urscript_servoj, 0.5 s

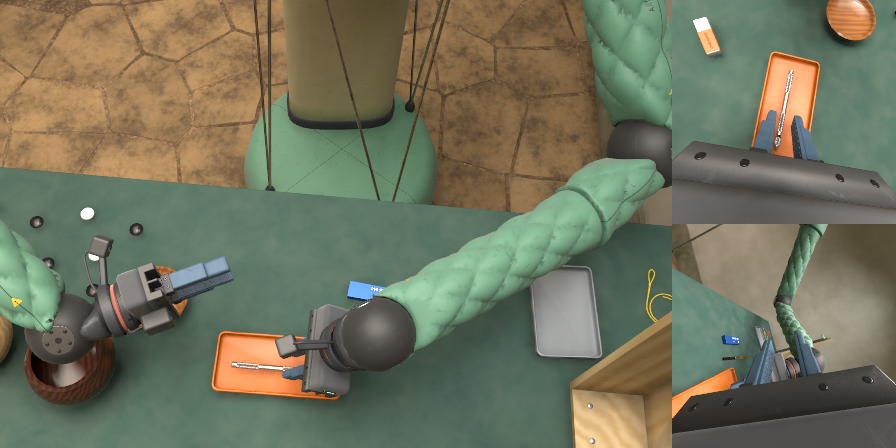R joints 86 55 -123 99 9 69 145, 644 -202 975, -34 94 3, 8 0 100, 30. L joints 47 22 -63 94 -111 73 -39, 731 -113 834, -6 -52 -85, -99 12 0, 22. Torso joints 763. Camera 987 -82 1840, -43 3 -90, 3 100 2
servoj([1.5063, 0.9571, -2.1502, 1.7217, 0.1517, 1.2006, 2.5248]) # right
rq_move(186) # right
servoj([0.8117, 0.3762, -1.0996, 1.6350, -1.9344, 1.2766, -0.6825]) # left
rq_move(203) # left
set_torso([0.763])

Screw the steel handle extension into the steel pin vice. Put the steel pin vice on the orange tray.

servoj([0.8708, 0.4038, -1.0695, 1.7103, -1.8825, 1.3468, -0.6247]) # left
